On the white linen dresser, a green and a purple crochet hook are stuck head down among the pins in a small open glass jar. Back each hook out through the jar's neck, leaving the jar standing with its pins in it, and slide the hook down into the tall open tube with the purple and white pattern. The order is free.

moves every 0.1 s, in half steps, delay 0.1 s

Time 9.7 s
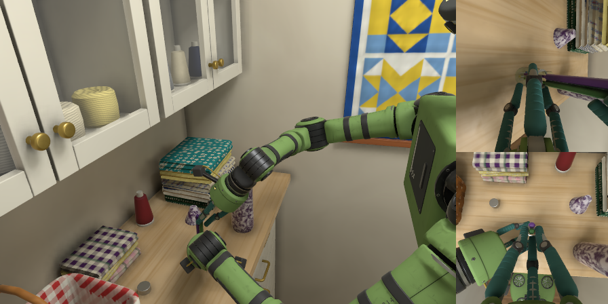C524 R473624420439577519487467594015e553585463 L469649418483566573487425564040e526618324

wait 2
R500478496
hold
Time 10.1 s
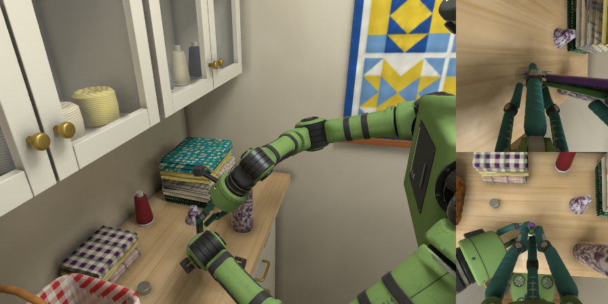C524 R473624420439577519487467594015e553584463 L469649418483566573487425564040e526618324

hold
hold
R498478497
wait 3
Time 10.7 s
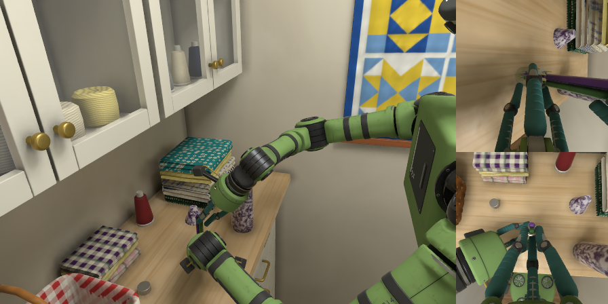C524 R473624420439577519487467594015e553584463 L469649418483566574487424564040e526618324

R498476497
hold
hold
